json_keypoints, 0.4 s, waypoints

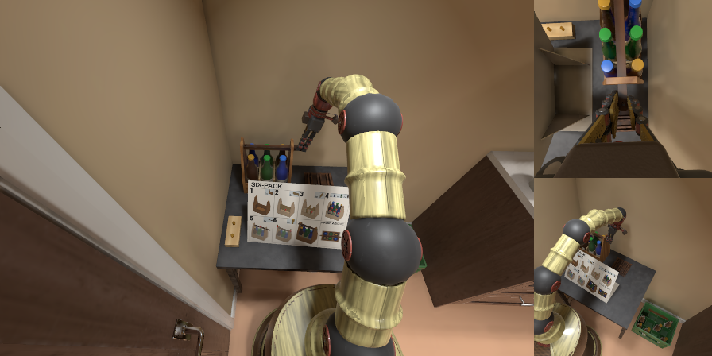R 745 -107 1041, 4 22 -97, 98 -20 0, 17. Base. Camera 53 175 1763, 60 -11 -80, -18 -98 0
{"arm": {"points": [740.1, -133.6, 1157.8, 726.8, -103.2, 1040.9, 763.2, -110.7, 1040.8]}, "base": [0.0, 0.0, 0.000]}

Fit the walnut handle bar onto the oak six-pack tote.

{"arm": {"points": [742.0, -125.6, 1156.0, 721.7, -93.7, 1039.3, 772.0, -104.1, 1039.0]}}
